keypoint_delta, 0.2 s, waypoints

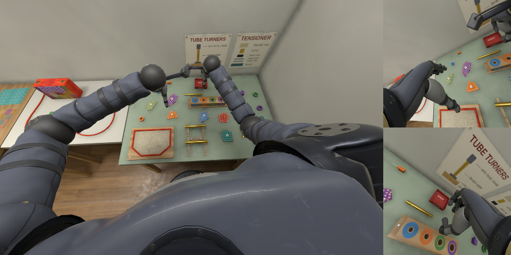R 66 566 577, 0 100 0, -4 0 100, 22, tips 16 20 107, 17 71 108, 6 44 74, -10 40 66, -21 39 60. L -130 464 389, 0 100 0, 34 0 -94, 96, tips 15 12 123, 21 -106 124, 4 -106 125, -13 -107 122, -28 -104 102. Base. Camera 1500, 0 90 43, 100 0 0

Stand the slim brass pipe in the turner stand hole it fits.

R488499501499500510501500491t501508499i501495499m500500500r500500500l500500500 L500500500 B500500500
